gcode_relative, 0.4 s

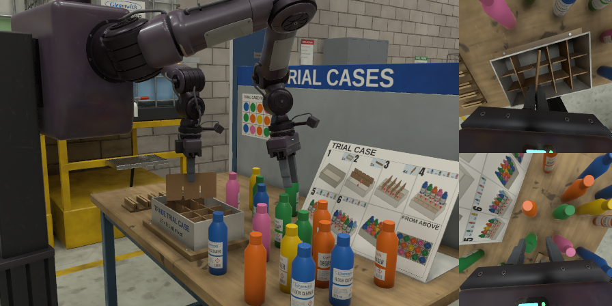R 487 -283 1017, 7 -19 -98, -94 -34 0, 42. L 374 2 989, 0 0 -100, -47 -88 0, 2. Base. Camera -332 -934 1290, 66 72 -19, 74 -68 1

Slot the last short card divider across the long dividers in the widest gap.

T2 G91 G1 X-0.6 Y0.4 Z-8.6 A0.1 B-0.7 C0.0 S0.0
